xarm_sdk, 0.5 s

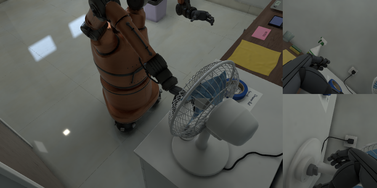R 687 -314 434, 45 -57 -68, 84 53 12, 60, tips 13 3 104, 18 76 106, 3 74 106, -11 75 102. L 459 185 493, 48 -87 13, -87 -49 -7, 81, tips 13 10 103, 18 -89 104, 3 -89 105, -11 -90 102. Camera 867 -706 1094, -44 44 -78, 76 65 -7
right.set_servo_cartesian([686.7, -314.2, 434.0, 170.4, 46.0, 115.0])
right.set_gripper_position(634)
right.move_thumb(12.8, 2.5, 104.4)
right.move_index(18.1, 75.9, 105.8)
right.move_middle(2.8, 74.5, 105.6)
right.move_ring(-10.9, 74.9, 102.3)
left.set_servo_cartesian([458.6, 184.6, 493.2, -28.6, -81.5, 147.8])
left.set_gripper_position(850)
left.move_thumb(12.6, 10.3, 103.3)
left.move_index(17.8, -89.0, 104.3)
left.move_middle(3.3, -89.5, 105.3)
left.move_ring(-10.6, -90.1, 102.1)

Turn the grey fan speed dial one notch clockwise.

right.set_servo_cartesian([611.1, -290.9, 476.5, 170.3, 45.5, 114.9])
right.set_gripper_position(637)
right.move_index(18.1, 76.2, 105.7)
right.move_middle(2.8, 75.3, 105.6)
right.move_ring(-10.9, 76.2, 102.1)
left.set_servo_cartesian([458.4, 184.5, 493.3, -28.6, -81.5, 147.8])
